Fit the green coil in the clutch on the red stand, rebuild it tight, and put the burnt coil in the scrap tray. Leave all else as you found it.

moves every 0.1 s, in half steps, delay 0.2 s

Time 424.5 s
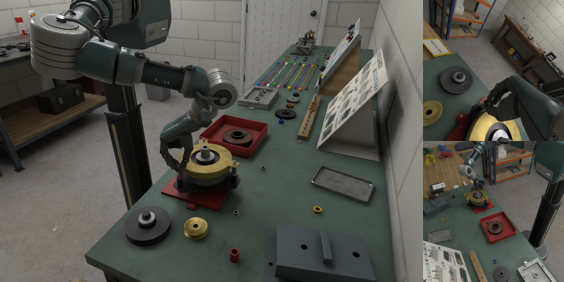C530 R474604399499600500401499514008t515535625i524558626m506558626r490541566l479539560e425528389

Rt502516495i499495498m500495497r500500497
R499500503500502500500t502516495i499494498m500494497l501500497
R498500501500518500500i498493497r500500497
R498500501499540498500m499493496r500500497l501501498
R498500501499576498500l500500498
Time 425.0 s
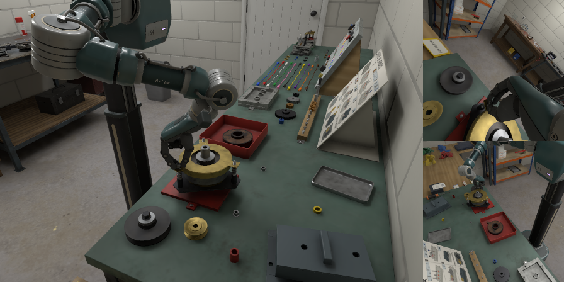C530 R474604399499600500401499515006t514537624i524558625m507557625r490541563l479539557e426528389

R496500502500606500500i499493498m499493497r500500497l500500498
R496500502500624500500e448492499
R497498504500628500500r499500497l500501498
R497498504500630500500
R497500504500630500500
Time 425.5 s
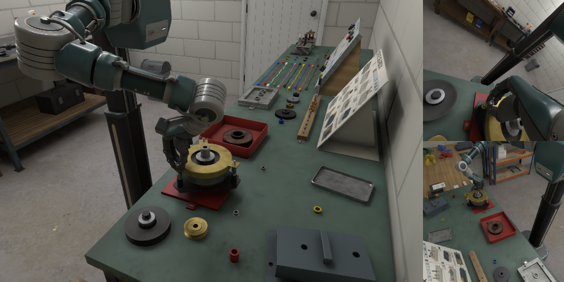C530 R474604398499600500441500580005t514537624i524558625m506556625r491540559l479540554e419529389

R497500504499630498500t504514495r500501498l500501498
R497500504499628498500
R498500505499628498500
R498500505500626500500r500502499
R498498505501606497500
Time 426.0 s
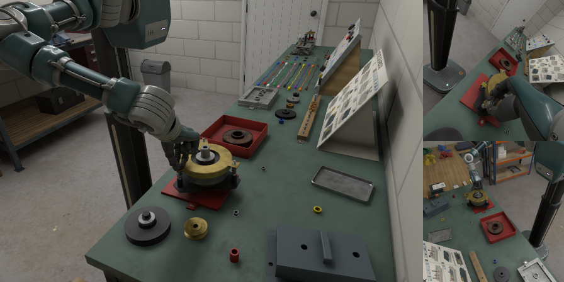C530 R473605398499600500546501589005t515537624i524558625m506556625r490541557l478541551e396523391

R498498505499582498500
R500500504499566498500
R500500504500562500500e474488511
R501500506500558500500
R501500506500554500500
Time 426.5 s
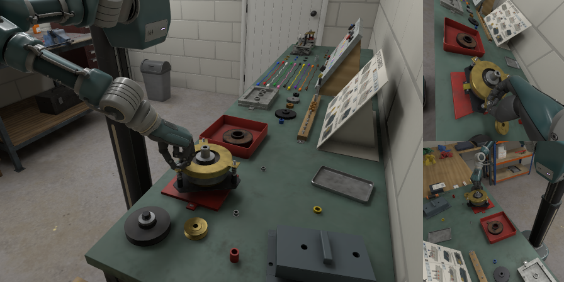C530 R473605398499600500595501530005t515537624i524558625m506556625r490543556l478542551e382516397

R501500506500550500500
R501500506500550500500
R501500506500550500500
R501500506500556500500
R503500505500566500500
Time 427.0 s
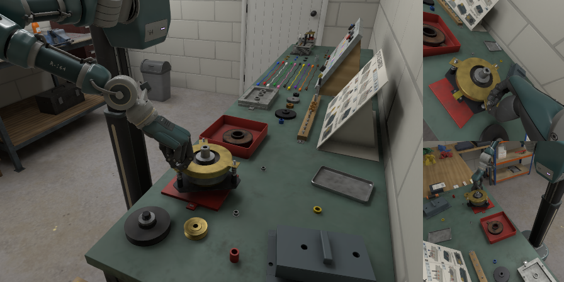C530 R473605398499600500599501485005t515537624i524558625m506556625r490543556l478542551e378514399

R503500505500574500500
R503500505498584501500
R504500505498602501500
R504500503501618502500
R504500503501628502500e615540462
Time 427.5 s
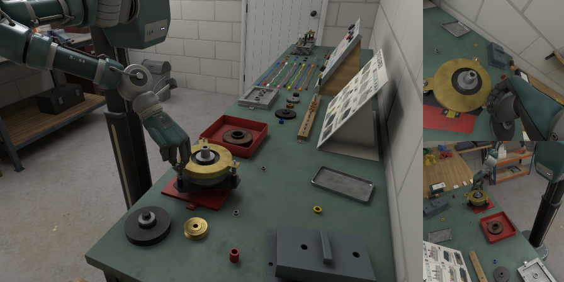C530 R473605399500600500572500431005t515537624i524558625m506556625r490543556l478542551e382517397

R504500503499630503500
R503500501499630503500e624528480
R503500501499620503500t502509497i499495498m500497498
R503500501499594503500t501502500i500499500m500499500
R501500502499564503500t501500500i500501500m500501500
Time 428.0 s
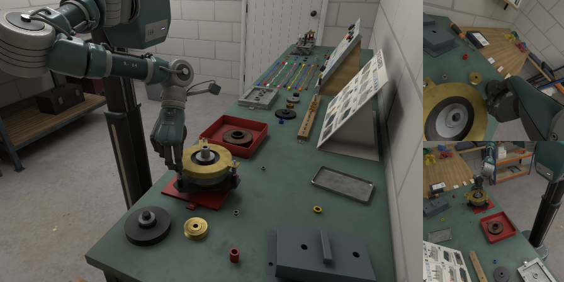C530 R473605399501600500473500404005t514537624i524557625m506556625r490543556l478542551e409527389

R499498503501532502500t502499500i500502500m500501500
R499498503t502499500i500503500m500502500
R499496503501500502500t502498499i500504500
R499496503501492502500t501495500i500506501m500507500r500499502l500499501
R500496504500476500500t501494500i500504500r500497503l500499504
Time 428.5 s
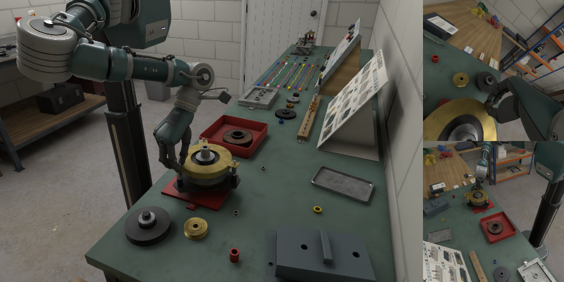C530 R474604399500600500439500421011t514534624i524560625m506559626r490543556l478542551e419530389

R497496504500452500500t500496500m501504500r500498506l500499503e473484500
R495496504500416500500t500499500r500499504l501499505
R496498502500388500500l501499504
R495498504500374500500r500500502l501499504
R497498504500372500500r500500502l500500502
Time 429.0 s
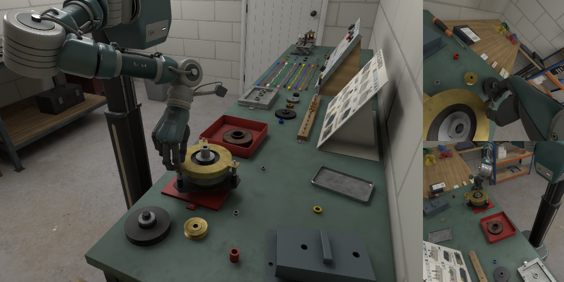C530 R474604399500600500477500403021t515529624i524564625m506565625r490540561l478540556e413527389

R497498504499372498500r500500502l500500502
R499498503499376498500r500500502
R497498504499394498500r500500502
R498498501501412497500r500500502
R498500501502424499500
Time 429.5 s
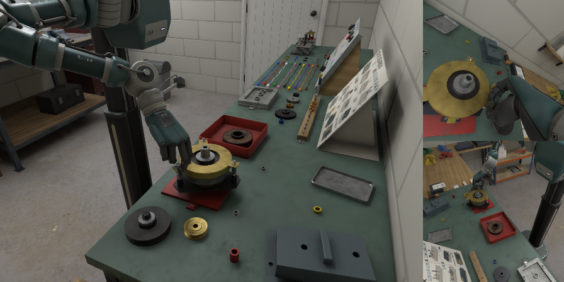C530 R473604399499600500574501433021t515529624i524564625m507565625r490540565l479539560e385519395

R500498500501432497500
R502498499499442498500
R500498500499448498500
R501500502500448500500
R501500502500448500500
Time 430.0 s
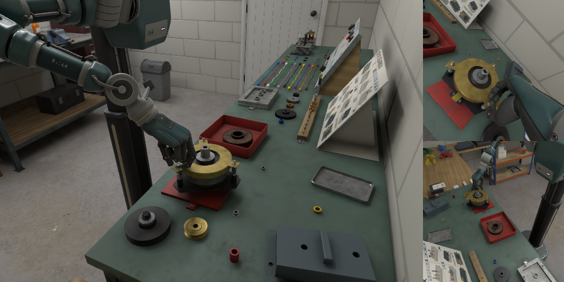C530 R473604399499600500599501487021t515529624i524564625m507565625r490540566l479539560e378515399

R501500502500446500500
R499500503500442500500
R500498504499438498500
R503498505501434497500
R502498504500418500500
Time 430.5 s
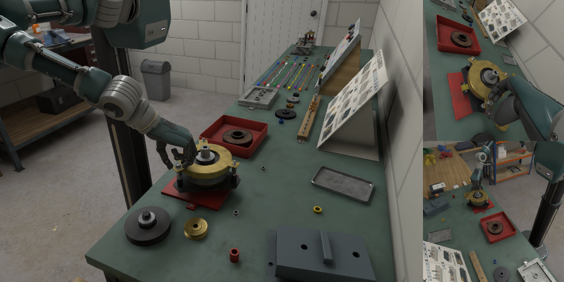C530 R473604398499600500594501533021t515529624i524564625m507565625r490540566l479539560e380515398

R502498504500394500500
R502498504500376500500
R502500504500370500500e601536470
R500500504500370500500
R499498503498370501500
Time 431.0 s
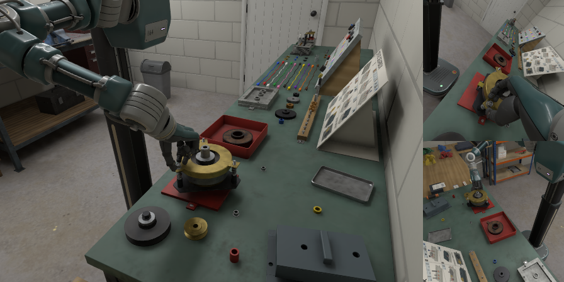C530 R474604398500600500538500592021t515529624i524564625m507565625r490540566l479539560e393522392

R497500504498372501500e593522490
R499500503496372502500
R498500501496370502500
R496500502496370502500m500498500e558504500
R497500504498392501500t500504500i500496500m500494500
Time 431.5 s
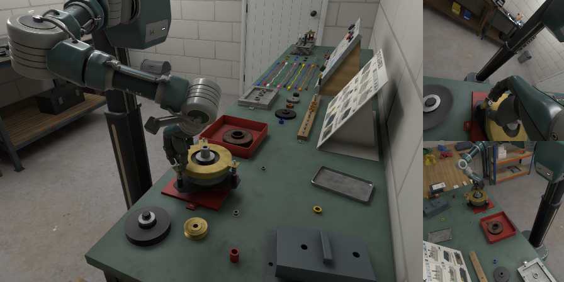C530 R474604399501600501435500576021t515529624i524564625m507565625r490540566l479539560e416528389

R499498503498420501500
R498502501498454501500t500504500i500495500m500494500
R498504501t500504500i500495500m500494500
R499506503t500504500i500495500m500499499
Rt500499500i500495500m500500499
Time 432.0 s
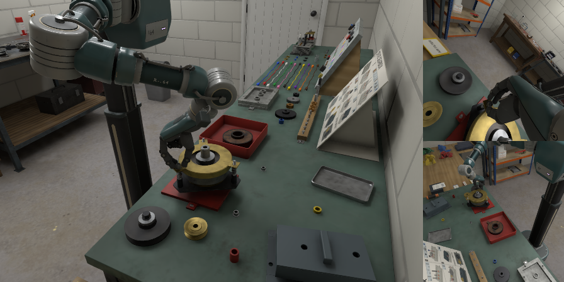C530 R474604399500600500401500514011t515533624i524560625m507558626r490540566l479539560e425529389

Ri500495500
Rt500505499i499498499m499495499
Rt501511497i498496498m499493498r500500497l500500498
Rt502516495i498494497m499492497l501500497
Rr500500497
R499500503500516500500t501513496m500492497r500500497l501501497
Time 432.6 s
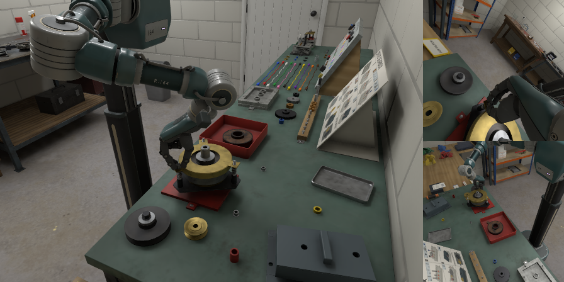C530 R474604399499600500401499514007t515534624i524556625m506557625r490540565l479539559e425529389

R500500504500538500500r500500497
R499500503500574500500m500492496r500500497l500500498
R499500503500604500500t500512496r500500497l500500498e468494498
R499500503500622500500
R499500503499628498500t502512496i498494498r500501497l500501498
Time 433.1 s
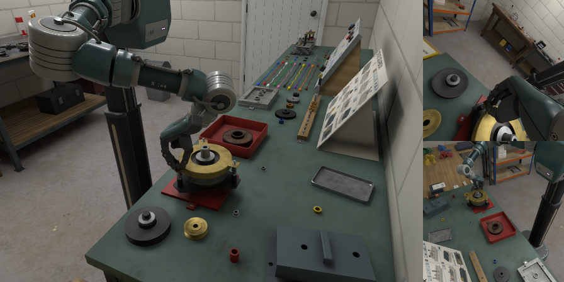C530 R474605399499600500408499538005t515536624i524555625m506556625r490540560l479540555e424529389

R499500503499628498500
R499500503500628500500
R499500503500628500500i499495498r499501499l500501498
R499500503500628500500
R499500503499628498500
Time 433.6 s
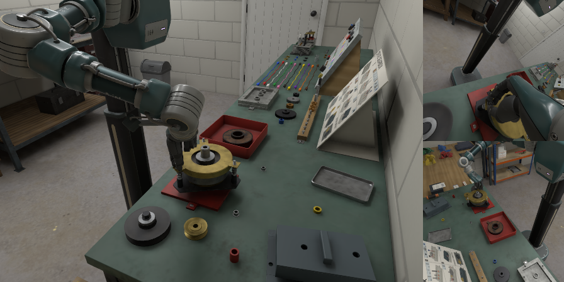C530 R473605398499600500490500600004t513536624i524555625m506556625r490541557l479541552e407527389

R499500503500626500500m500491496r500502499
R499498503500608500500
R501500502500584500500
R501500502498566501500t505513496
R499500503498562501500e475488512
